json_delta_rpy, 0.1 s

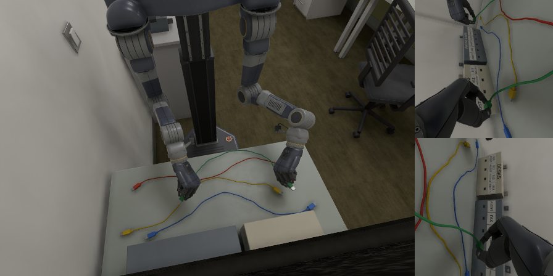R 521 -144 100, 48 -44 -76, 70 72 3, 5, tips 15 30 124, 16 54 125, 6 45 63, -10 43 56, -22 42 51. L 541 244 99, 61 24 -76, -40 92 -3, 2, tips 16 -35 124, 17 -60 125, 6 -45 63, -10 -43 56, -22 -42 51. Base. Camera 739 -53 812, -53 4 -84, 17 98 -6

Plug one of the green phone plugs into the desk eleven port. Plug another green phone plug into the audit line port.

{"right": {"position": {"x": 8.1, "y": 14.6, "z": -1.8}, "rotation": {"roll": 0.1, "pitch": 0.2, "yaw": 4.0}, "grip": 0.00}, "left": {"position": {"x": 7.0, "y": -8.0, "z": -1.9}, "rotation": {"roll": 0.3, "pitch": 0.0, "yaw": -2.7}, "grip": 0.00}}
